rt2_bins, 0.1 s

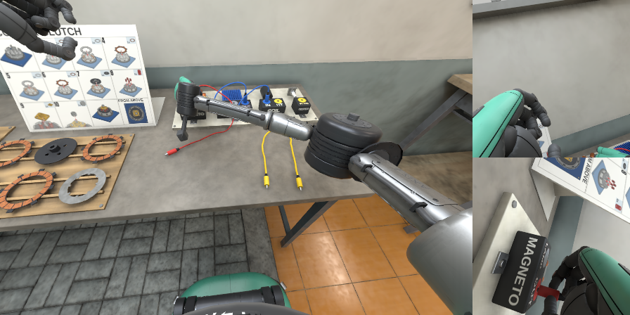R 702 63 71, 71 -47 -53, 56 83 2, 1, tips 17 34 106, 18 56 109, 7 44 68, -10 40 60, -21 40 54. L 525 229 310, 55 -51 -66, -78 -2 -63, 14, tips 17 -26 106, 17 -67 108, 7 -43 74, -10 -40 66, -21 -39 59. Base. Head -6 42. Camera 147 -9 406, 63 -8 -77, -10 -99 2

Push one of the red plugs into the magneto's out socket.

0 128 127 125 130 126 128 255 128 128 128 128 128 128 128 128 127 128 129 128 127 128 126 128 128 128 128 128 128 217 128 128 128 128 128 128 128 128 128 128 128 128 128 128 128 128 128 128 128 128
